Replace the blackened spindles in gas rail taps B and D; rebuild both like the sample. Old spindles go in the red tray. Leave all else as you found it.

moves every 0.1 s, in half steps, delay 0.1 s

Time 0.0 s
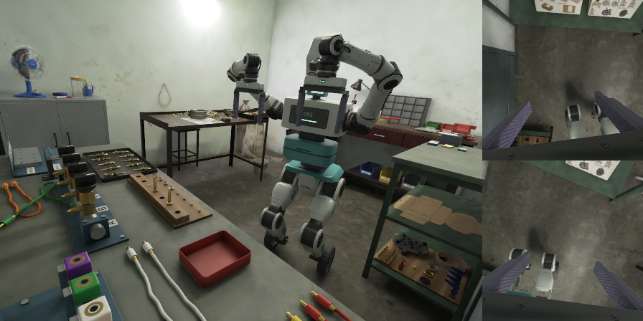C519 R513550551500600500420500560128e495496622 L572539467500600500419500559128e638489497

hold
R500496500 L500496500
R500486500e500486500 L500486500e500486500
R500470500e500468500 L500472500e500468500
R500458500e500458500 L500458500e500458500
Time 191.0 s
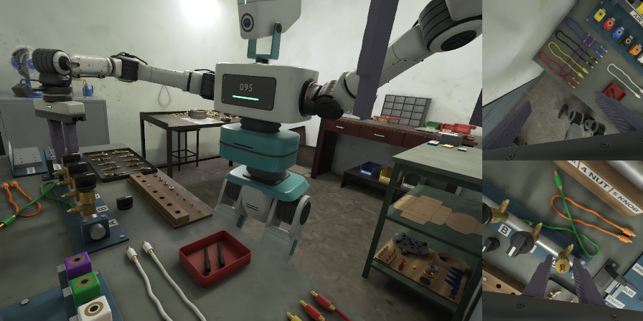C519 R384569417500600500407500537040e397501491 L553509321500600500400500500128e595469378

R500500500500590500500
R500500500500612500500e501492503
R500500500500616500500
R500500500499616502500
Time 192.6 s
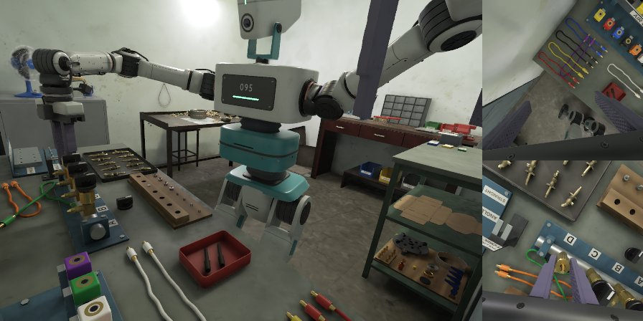C519 R385569417500600500584500446027e398497491 L553509321500600500400500500128e594469378

R500500500500616500500
R500500500500618500500
R500500500500618500500
R498500499500616500500
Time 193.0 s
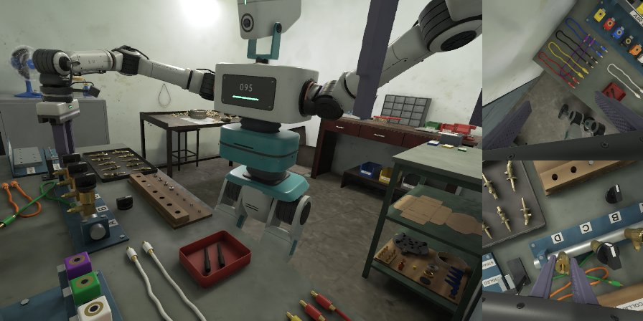C519 R385569417500600500511500401027e399495490 L553509321500600500400500500128e594469378

R500500500500616500500e504486495
R500500500500616500500
R500500500500616500500
R500500500500618500500
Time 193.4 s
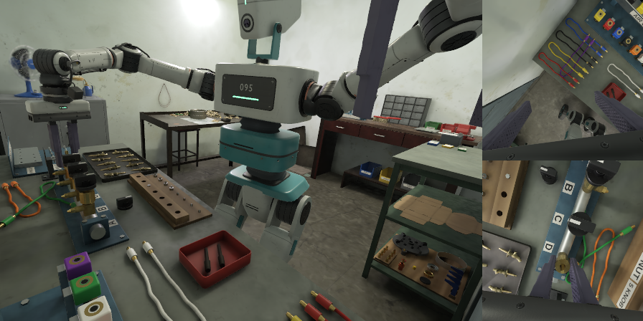C519 R385569417500600500430500428027e399493490 L553509321500600500400500500128e594469378

R500500500500610500513
R500500500500572500500
R500500500500534500500
hold
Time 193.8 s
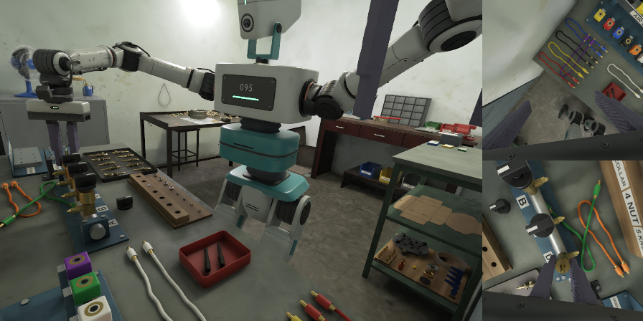C519 R385569417500600500401500487027e400492490 L553509321500600500400500500128e594469378

R500500500500502500500
hold
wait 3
R500500500500450500500
R500500500500402500500e498504499
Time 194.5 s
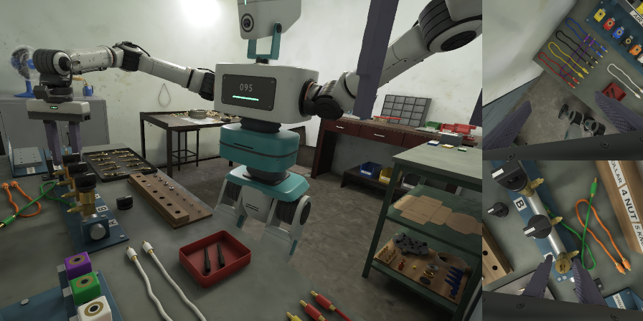C519 R385569417500600500401500489040e400492490 L553509321500600500400500500128e594469378

R499500502500386500500
R500500500500384500500
R500502500500384500500
R500500500500384500500
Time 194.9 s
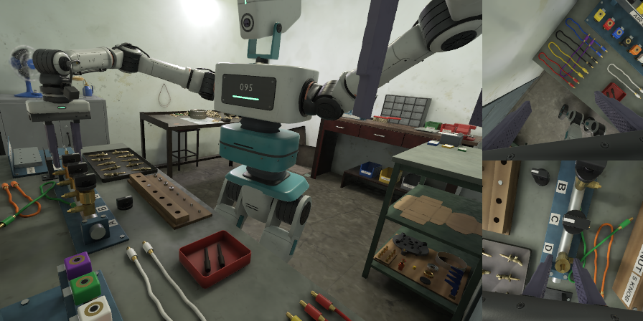C519 R385569417500600500439500421040e399493490 L553509321500600500400500500128e595469378

R500500500500382500500e499504497
R500500500500382500500
R500500500500384500500
R500500500500384500500
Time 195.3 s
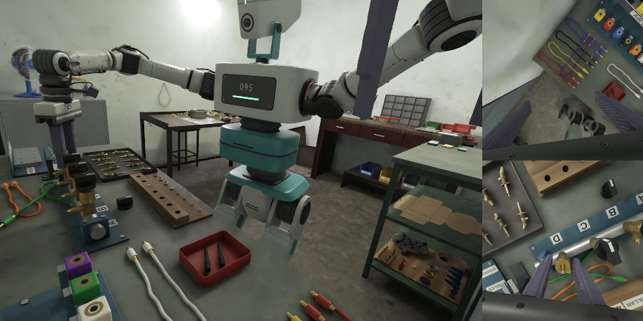C519 R385569417500600500524500403040e399495490 L553509321500600500400500500128e595469378

R500500500500384500500
R500500500500384500500
R500500500500384500500e499502502
R500500500500384500500
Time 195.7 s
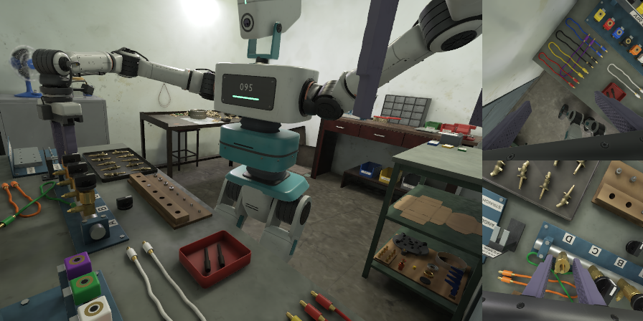C519 R385569417500600500590500457040e398497490 L553509321500600500400500500128e595469378

R500500500500384500500
R500500500500384500500
R500500500500382500500
R500500500500382500500e500500500
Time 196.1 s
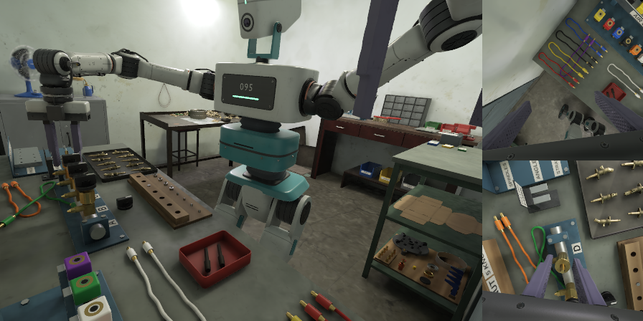C519 R385569417500600500591500542040e398499491 L553509321500600500400500500128e595469378

R500500500500384500500
R500500500500384500500
R500500500501384498500
R500500500502384501500
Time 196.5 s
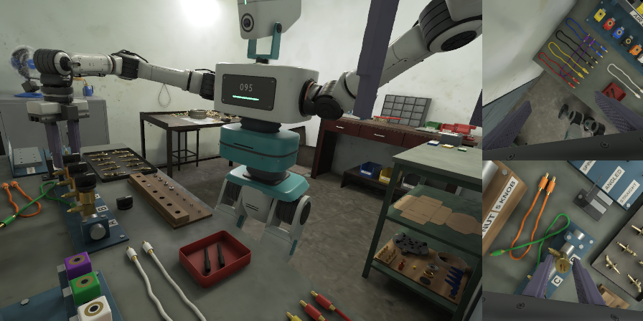C519 R385569417500600500524501597040e398499491 L553509321500600500400500500128e594469378

R500500500502384501500
R500500500500384500500e500500500
R500500500500384500500
R500500500500390500460
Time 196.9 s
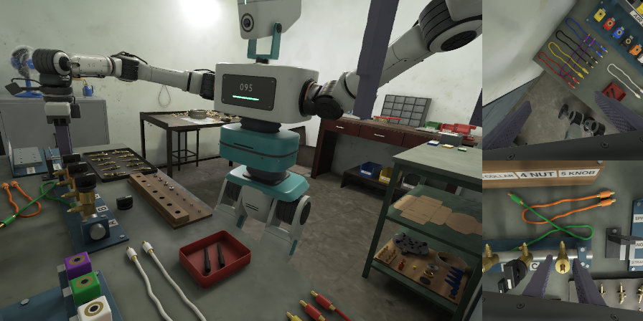C519 R385569417500600500440500580040e398501491 L553509321500600500400500500128e594469378

R500500500500426500500
R500502500500476500500
R500500500500538500500
R500500500500590500500
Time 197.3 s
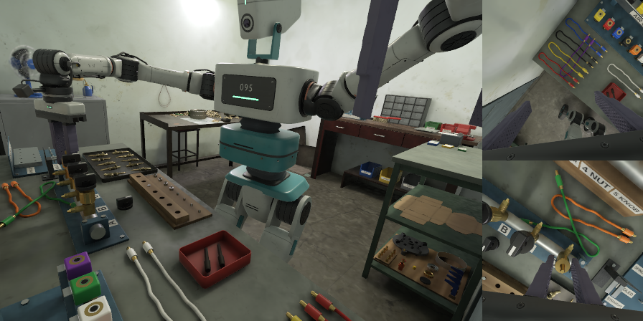C519 R385569417500600500407500538028e397502491 L553509321500600500400500500128e594469378

R500500500500614500500e501492498
R500500500500616500500
R500500500500616500500
R500500500500618500500
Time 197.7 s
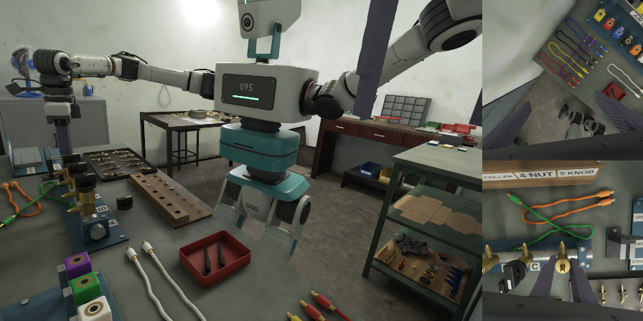C519 R385569417500600500460500592027e398500491 L553509321500600500400500500128e595469378

R500500500500618500500e503488499
R500500500500616500500
R500500500500616500500
R500500500500616500500
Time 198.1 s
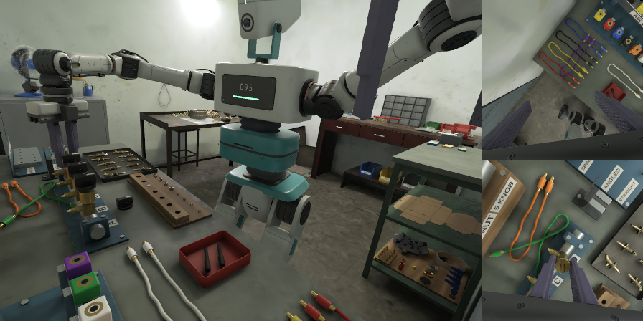C519 R385569417500600500546500589027e398499491 L553509321500600500400500500128e595469378

R500500500500616500500
R500500500500616500500
R500500500500616500500e502490501
R500500500500618500500
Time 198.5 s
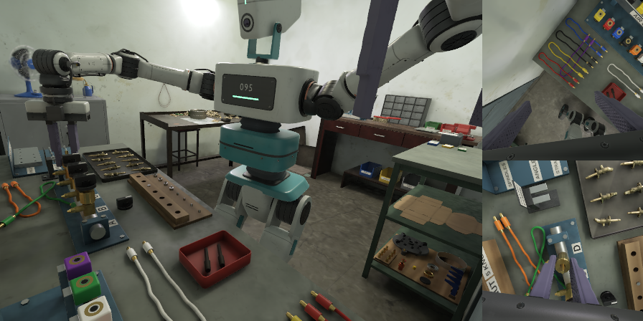C519 R385569417500600500598500521027e398498490 L553509321500600500400500500128e595469378

R500500500500618500500
R500500500500616500500
R500500500500616500500
R500500500500616500500e503488497
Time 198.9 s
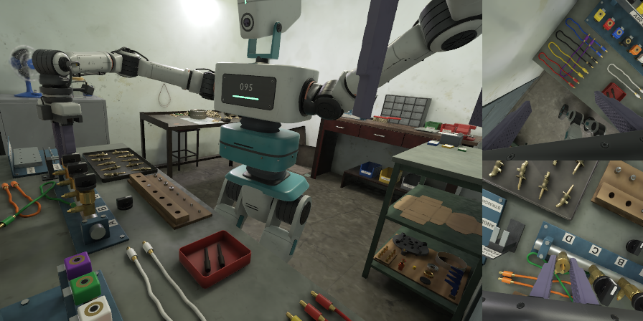C519 R385569417500600500578500437027e398497490 L553509321500600500400500500128e595469378

R500500500500616500500
R500500500500616500500
R500500500500616500500
R500500500500618500500
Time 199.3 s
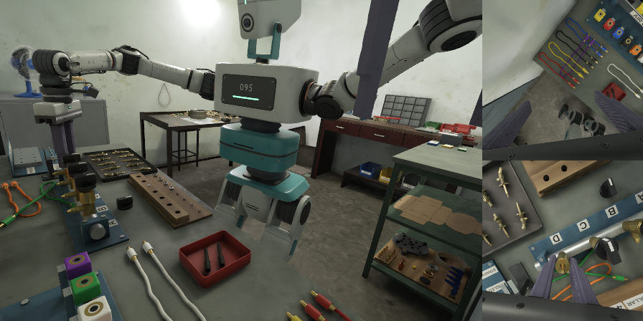C519 R385569417500600500500500400027e399495490 L553509321500600500400500500128e595469378

R500500500500618500500e503486497
R500500500500616500500
R500500500500616500500
R500500500500610500513
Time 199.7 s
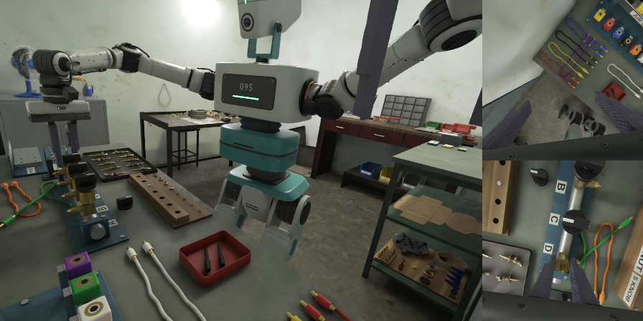C519 R385569417500600500422500437027e399493490 L553509321500600500400500500128e595469378

R500500500500574500500
R500498500500534500500
hold
R500500500
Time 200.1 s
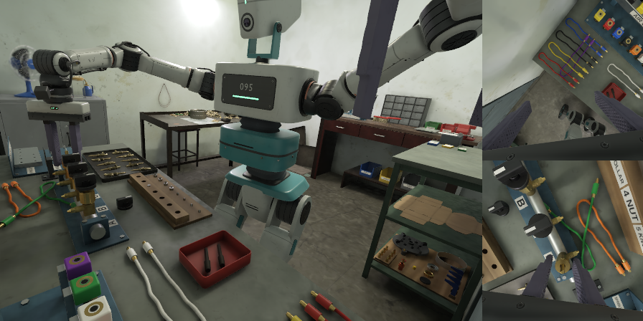C519 R385569417500600500401500489040e400492490 L553509321500600500400500500128e595469378

hold
hold
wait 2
R500500500500452500500
R500500500500402500500
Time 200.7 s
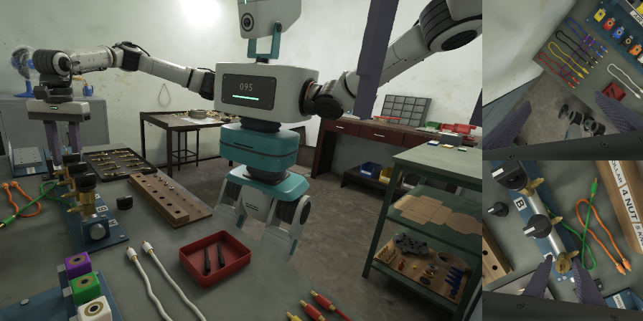C519 R385569417500600500401500484040e400492490 L553509321500600500400500500128e595469378

R500500500500384500500
R500502500500384500500e500504500
R500502500500384500500
R500500500500384500500
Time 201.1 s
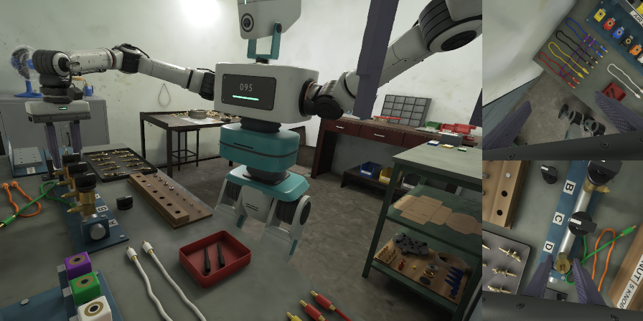C519 R385569417500600500448500414040e399493490 L553509321500600500400500500128e595469378

R499500502500384500500
R498500499499384502500
R500500500500384500500
R500500500500384500500e499504504
